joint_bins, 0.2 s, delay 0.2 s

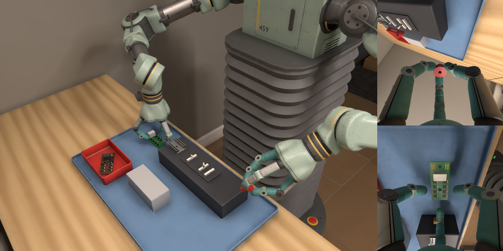R joints 68 35 -86 104 -142 104 67, 462 -149 29, 0 0 -100, -87 50 0, 57, tips 0 -36 138, 32 18 137, -32 19 138. L joints 18 68 -28 130 -139 54 155, 476 261 154, 64 -45 -62, -19 68 -70, 21, tips 0 18 147, 16 -9 146, -16 -12 146. Torso joints 409. Base. Camera 882 572 725, -47 -62 -62, -77 63 -4

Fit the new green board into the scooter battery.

130 123 121 124 122 133 129 91 128 131 126 127 127 129 129 127 129 128 128 128 128 128 128 128 11 128 128 128 128 128 128 128 128 128 128 128 128 128
